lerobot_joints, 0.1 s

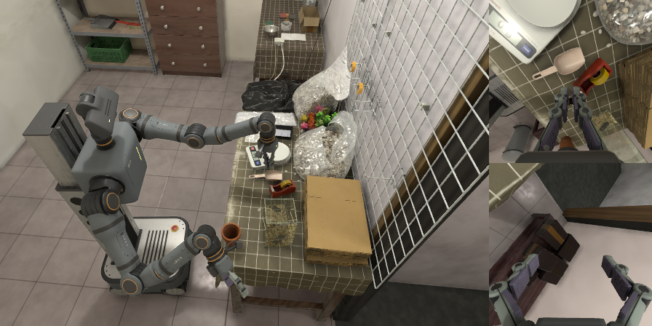R joints 20 37 115 6 -103 139, 547 -445 72, 47 -51 -72, 47 -55 69, 106. L joints 78 -11 39 3 -110 75, 684 80 129, 10 -11 -99, 88 -45 14, 7. Torso joints 485. Camera 569 -805 1132, 0 67 -75, 100 -1 0
{"right_j1.pos": 19.6, "right_j2.pos": 36.7, "right_j3.pos": 115.1, "right_j4.pos": 5.6, "right_j5.pos": -103.1, "right_j6.pos": 138.8, "right_grip.pos": 100, "left_j1.pos": 78.1, "left_j2.pos": -11.2, "left_j3.pos": 38.9, "left_j4.pos": 3.0, "left_j5.pos": -110.2, "left_j6.pos": 74.9, "left_grip.pos": 7, "t1.pos": 485.1}

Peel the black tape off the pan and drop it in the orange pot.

{"right_j1.pos": 19.6, "right_j2.pos": 36.7, "right_j3.pos": 115.1, "right_j4.pos": 5.6, "right_j5.pos": -103.1, "right_j6.pos": 138.8, "right_grip.pos": 100, "left_j1.pos": 77.7, "left_j2.pos": -12.8, "left_j3.pos": 37.6, "left_j4.pos": 14.9, "left_j5.pos": -111.2, "left_j6.pos": 77.0, "left_grip.pos": 8, "t1.pos": 485.1}
